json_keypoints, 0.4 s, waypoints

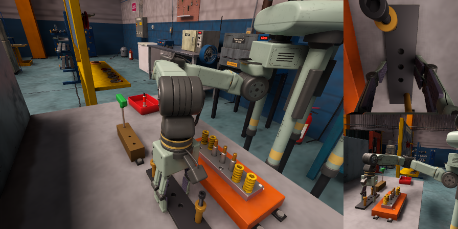R 510 466 18, 0 0 -100, 81 59 0, 56. Base. Camera 497 738 364, 8 -89 -45, -99 -10 3
{"arm": {"points": [509.9, 465.5, 137.5, 479.0, 443.8, 17.5, 540.4, 488.1, 17.6]}, "base": [0.0, 0.0, 0.000]}

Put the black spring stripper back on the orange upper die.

{"arm": {"points": [509.9, 465.5, 147.5, 483.0, 446.7, 27.5, 536.4, 485.3, 27.6]}, "base": [0.0, -0.1, 0.000]}
